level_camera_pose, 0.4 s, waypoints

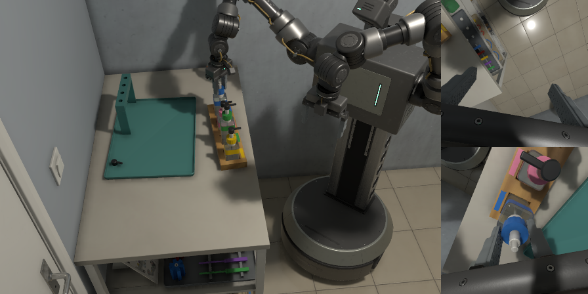R -42 1143 1477, 0 100 0, -67 0 -74, 37. L 278 957 1037, 0 100 0, 80 0 -60, 110. Base. Camera 1289, -3 71 71, 100 4 0
R489786619500600500433500426037 L569739509500600500580500440110 B500500500

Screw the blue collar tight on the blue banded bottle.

R489786619499600500401500488033
